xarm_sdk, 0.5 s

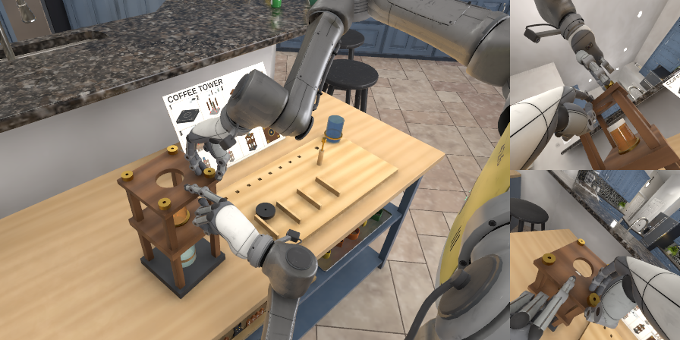R 592 21 322, 0 -1 -100, 100 5 0, 31, tips 15 28 134, 25 74 135, 7 75 135, -11 44 67. L 568 89 251, 87 6 -49, -49 -4 -87, 0, tips 27 -85 102, 31 -119 131, 5 -44 70, -11 -40 63. Base. Camera 186 463 836, 42 -64 -65, -83 -56 2
right.set_servo_cartesian([592.1, 21.3, 322.1, -179.8, 0.6, 92.8])
right.set_gripper_position(251)
right.move_thumb(14.8, 27.6, 134.1)
right.move_index(25.5, 73.8, 135.4)
right.move_middle(6.9, 75.0, 134.8)
right.move_ring(-10.7, 43.6, 66.8)
left.set_servo_cartesian([568.0, 89.5, 250.5, -119.3, -0.6, -85.9])
left.set_gripper_position(0)
left.move_thumb(27.2, -85.2, 102.2)
left.move_index(31.4, -118.9, 130.8)
left.move_middle(5.4, -43.6, 69.9)
left.move_ring(-10.8, -40.3, 63.3)
base.move(0.0, 0.0, 0.0)

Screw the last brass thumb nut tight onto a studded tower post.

right.set_servo_cartesian([595.3, 20.0, 321.0, -180.2, -0.2, 134.5])
right.set_gripper_position(157)
right.move_thumb(15.4, 30.3, 134.2)
right.move_index(25.6, 65.5, 135.5)
right.move_middle(6.9, 67.6, 135.8)
right.move_ring(-10.7, 43.9, 71.2)
left.set_servo_cartesian([568.7, 89.2, 245.5, -120.2, -0.1, -85.9])
left.move_thumb(27.5, -85.2, 101.9)
left.move_index(30.5, -99.3, 135.7)
left.move_middle(5.5, -43.4, 68.8)
left.move_ring(-10.8, -40.3, 63.7)
base.move(-0.1, 0.0, 0.0)
